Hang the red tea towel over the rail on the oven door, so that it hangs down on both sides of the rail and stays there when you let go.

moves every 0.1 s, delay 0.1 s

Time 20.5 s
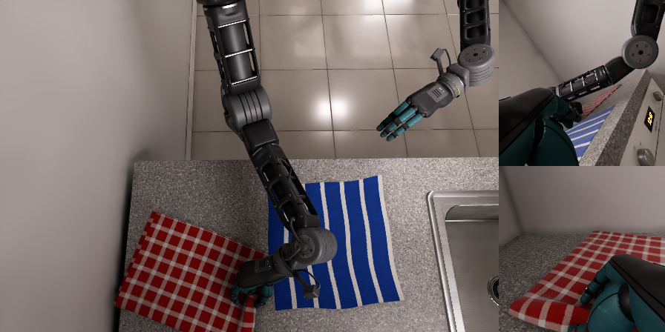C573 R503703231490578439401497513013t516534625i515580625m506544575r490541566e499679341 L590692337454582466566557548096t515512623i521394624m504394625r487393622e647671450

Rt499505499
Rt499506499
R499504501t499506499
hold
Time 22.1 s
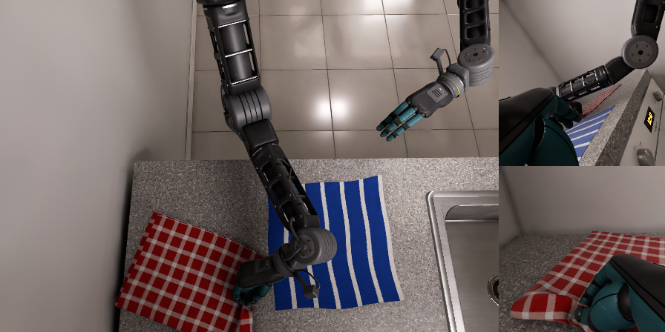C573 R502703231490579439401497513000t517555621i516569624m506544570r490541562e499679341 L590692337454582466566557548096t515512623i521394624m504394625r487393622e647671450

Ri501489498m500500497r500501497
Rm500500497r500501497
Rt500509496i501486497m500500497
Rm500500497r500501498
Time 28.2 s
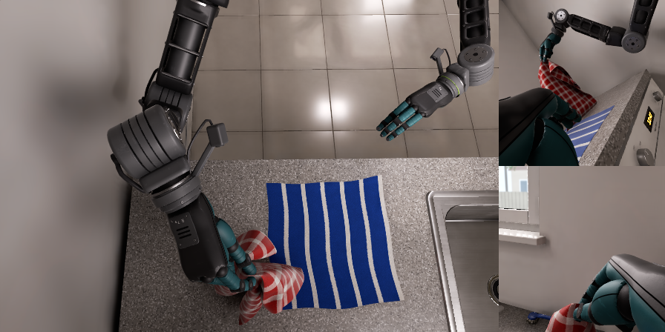C573 R500623250556579475501469405000t517554623i516568625m506546563r490543556e455668335 L590692338454582466566557548096t515512623i521394624m504394625r487393622e648671450

B465524500
B456530500
B448534500
B444536500
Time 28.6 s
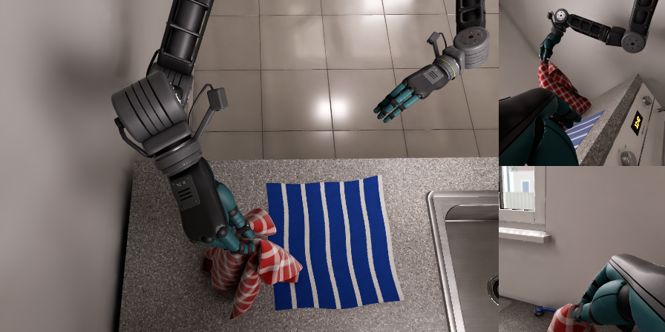C573 R500624268556579475502469405000t517554623i516568625m506546563r490543556e454667356 L590692355454582466566557548096t515512623i521394624m504394625r487393622e647671472

B444538499
B447536499
B452532500
B459526500
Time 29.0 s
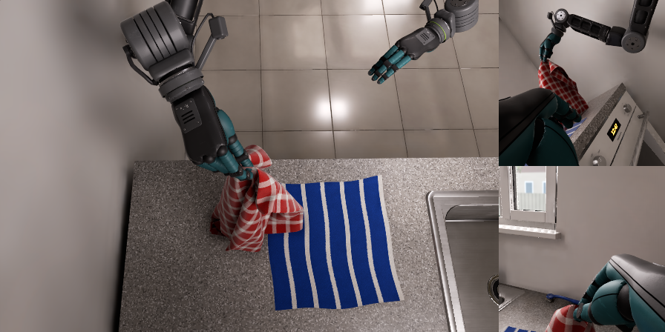C573 R499624295556579475501469405000t517554623i516568625m506546563r490543556e454667382 L590692382454582466566557548096t515512623i521394624m504394625r487393622e647671497

B469520500
B481513500
hold
hold
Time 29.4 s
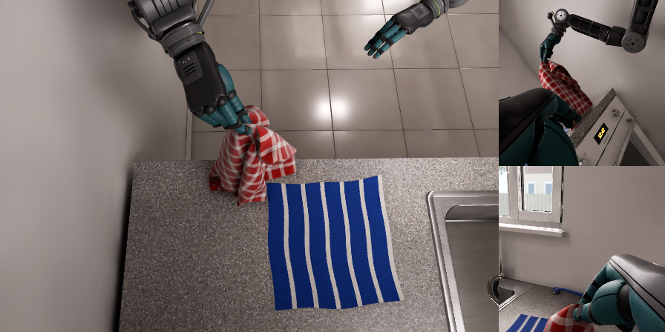C573 R499624308556579475501469405000t517554623i516568625m506546563r490543556e453668393 L589692396454582466566557548096t515512623i521394624m504394625r487393622e646671508

hold
hold
hold
hold
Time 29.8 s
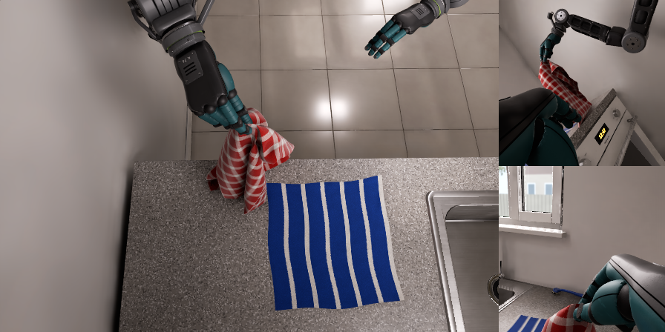C573 R499624307556579475501469405000t517554623i516568625m506546563r490543556e454668393 L589692395454582466566557548096t515512623i521394624m504394625r487393622e646671508

hold
hold
hold
hold
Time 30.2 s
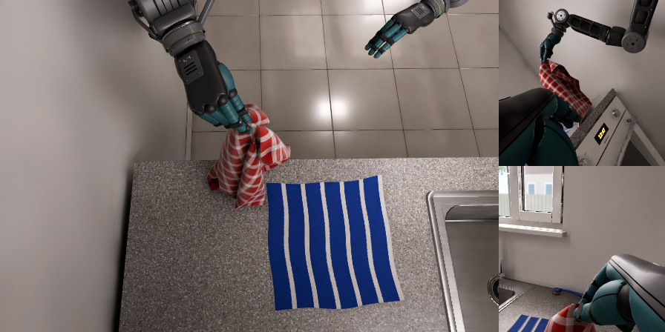C573 R499624308556579475501469405000t517554623i516568625m506546563r490543556e454668393 L589692395454582466566557548096t515512623i521394624m504394625r487393622e646671508

hold
hold
hold
hold
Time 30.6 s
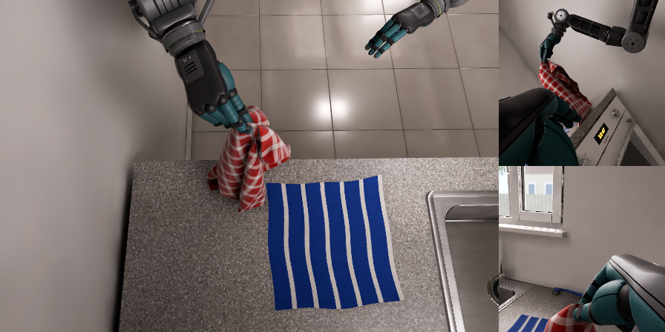C573 R499624308556579475501469405000t517554623i516568625m506546563r490543556e454668393 L589692395454582466566557548096t515512623i521394624m504394625r487393622e646671508

hold
hold
hold
hold
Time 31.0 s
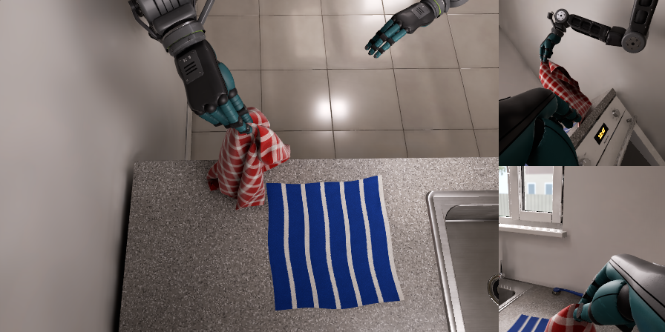C573 R499624308556579475501469405000t517554623i516568625m506546563r490543556e454668393 L589692395454582466566557548096t515512623i521394624m504394625r487393622e646671508

hold
hold
hold
hold
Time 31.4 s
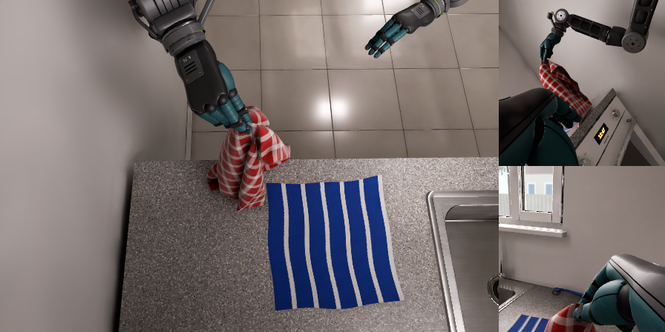C573 R499624308556579475501469405000t517554623i516568625m506546563r490543556e454668393 L589692395454582466566557548096t515512623i521394624m504394625r487393622e646671508

hold
hold
hold
hold
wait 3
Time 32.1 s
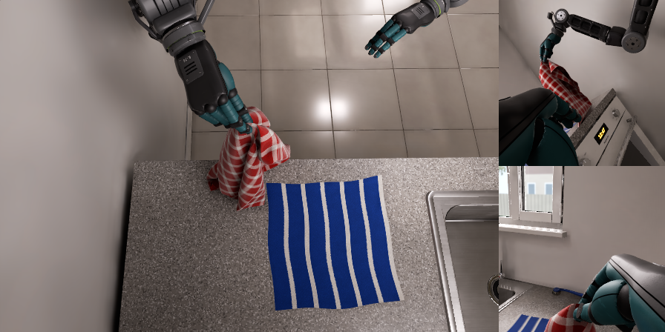C573 R499624308556579475501469405000t517554623i516568625m506546563r490543556e454668393 L589692395454582466566557548096t515512623i521394624m504394625r487393622e646671508

hold
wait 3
R501500511501500500500
R503500525502500500500
R505500541504500500500
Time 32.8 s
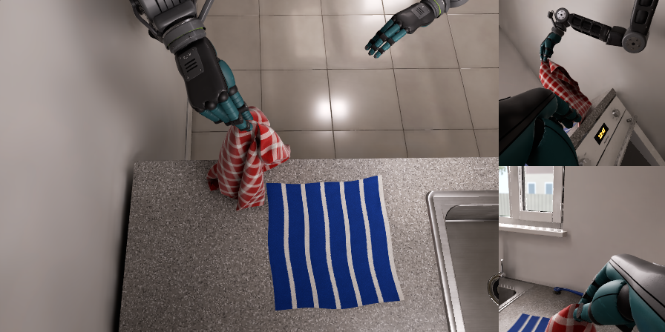C573 R499624312556579476501470405000t517554623i516568625m506546563r490543556e453669394 L589692395454582466566557548096t515512623i521394624m504394625r487393622e646671508

R507500552506499499500
R507500558506499499500
R507501558506499499500
R506506553506499500500e489508514
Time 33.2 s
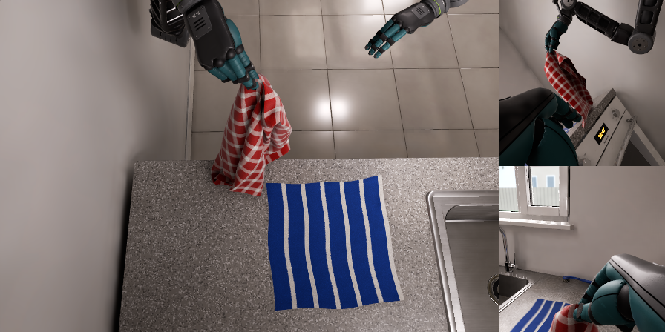C573 R502624331557580481501476403000t517554623i516568625m506546563r490543556e453673397 L589692395454582466566557548096t515512623i521394624m504394625r487393622e646671508

R505514544506499500500e477506521
R501530527e476516533
R498546511e490528542
R496556501e502536549
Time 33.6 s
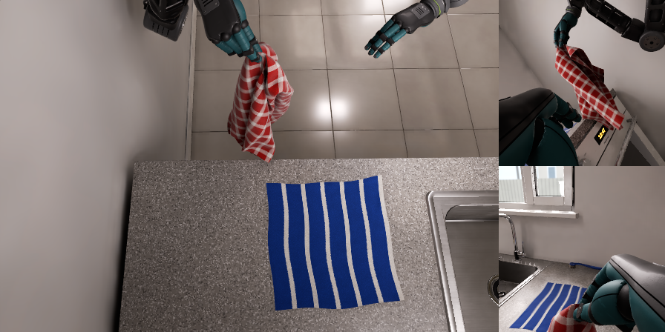C573 R503635346557581486501481402000t517554623i516568625m506546563r490543556e446681411 L589692395454582466566557548096t515512623i521394624m504394625r487393622e646671508

R496557496e507533550
R494552486499500500500e507524541
R493544474498500500500e506515527
R493535461497500500500e505506510
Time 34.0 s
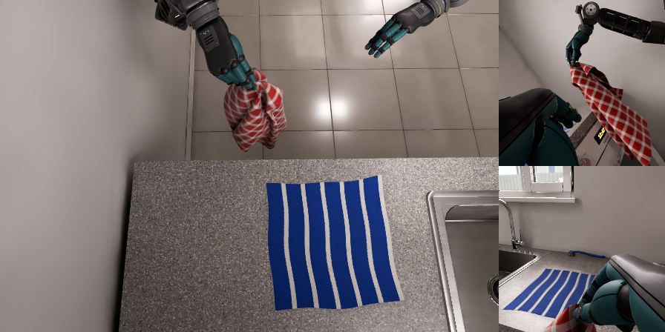C573 R501654343558581486502481402000t517554623i516568625m506546563r490543556e448690425 L589692396454582466566557548096t515512623i521394624m504394625r487393622e646671508

R493529452496501500500e504501497
R493526447495501500500
R493525446494501501500
R493524446494501501500
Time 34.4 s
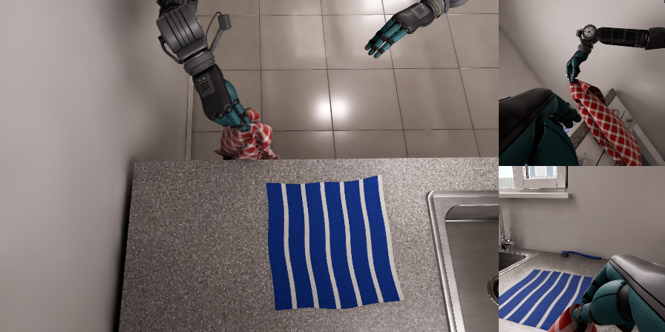C573 R498666324557580482502476403000t517554623i516568625m506546563r490543556e450691425 L589692395454582466566557548096t515512623i521394624m504394625r487393622e646671508

R493525447494501501500
R495526447492502502500
R497527448491502503500
R500527448489503504500
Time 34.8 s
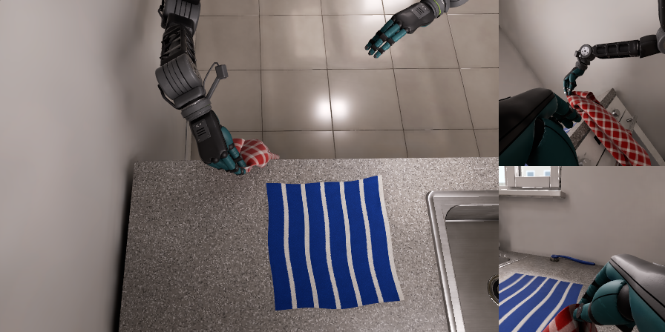C573 R496677302555579474502468405000t517554623i516568625m506546563r490543556e453689418 L589692395454582466566557548096t515512623i521394624m504394625r487393622e646671508

R501527448489504505500
R501527448488504506500
R501527450488504506500
R500526461489504505500
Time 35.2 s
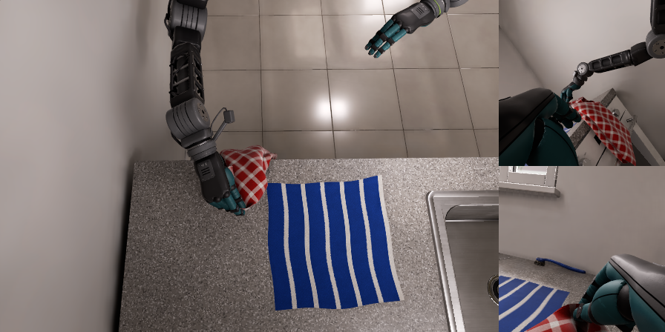C573 R496688282548578461502455411000t517554623i516568625m506546563r490543556e458686410 L589692395454582466566557548096t515512623i521394624m504394625r487393622e646671508

R501523476491503504500
R500519504
R500514529499500500500
R499509545505499497500
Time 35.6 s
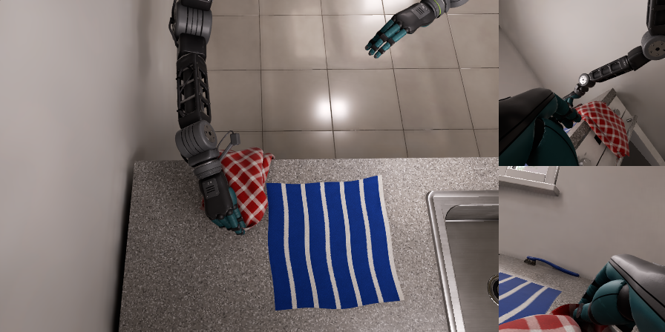C573 R496697276544576452502446416000t517554623i516568625m506546563r490543556e461684406 L589692395454582466566557548096t515512623i521394624m504394625r487393622e646671508

R499505548510497495500
R499501546514496493500
R499499546515496492500
R501499548512497494500
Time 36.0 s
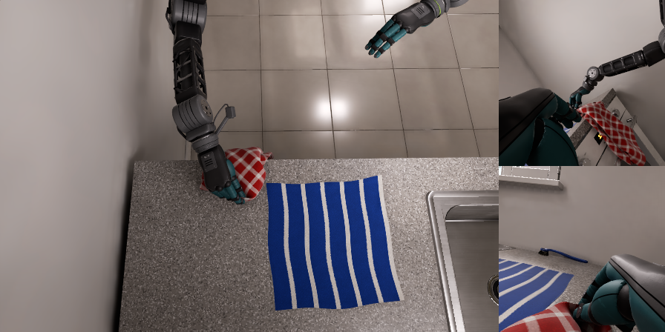C573 R496699297552579466501460408000t517554623i516568625m506546563r490543556e455692423 L589692395454582466566557548096t515512623i521394624m504394625r487393622e646671508

R503500549508497496500e494510535
R505501549505498497500
R505503549504498498500
R505508548503499499500
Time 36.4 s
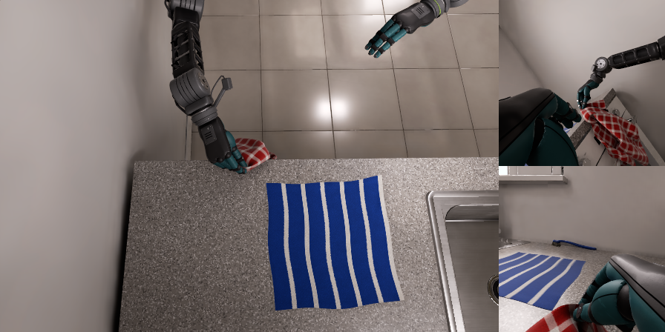C573 R497699317556579474501468405000t517554623i516568625m506546563r490543556e453696438 L589692395454582466566557548096t515512623i521394624m504394625r487393622e646671508

R505515544
R506524535
R505531526
R503530516
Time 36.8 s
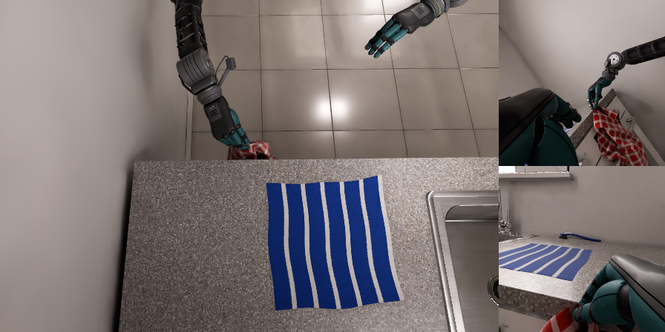C573 R499706331556579475501469405000t517554623i516568625m506546563r490543556e453698451 L589692395454582466566557548096t515512623i521394624m504394625r487393622e646671508

R501524508
R501514503
hold
hold
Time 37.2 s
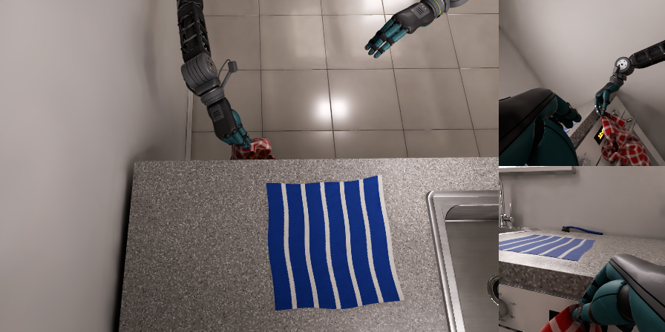C573 R500715335556579475502469405000t517554623i516568625m506546563r490543556e454698457 L589692395454582466566557548096t515512623i521394624m504394625r487393622e646671508

hold
hold
hold
R500499499
